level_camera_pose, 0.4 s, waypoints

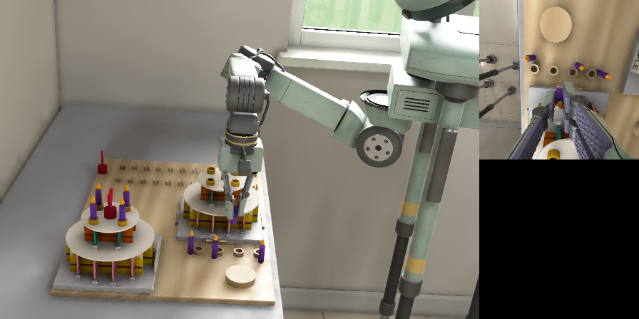R 39 657 1161, -1 100 0, -99 -1 -10, 10. Camera 1570, 3 43 90, 100 -7 0
R510664540499600500401499490010

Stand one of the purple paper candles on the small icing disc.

R504648555500600500401500490010
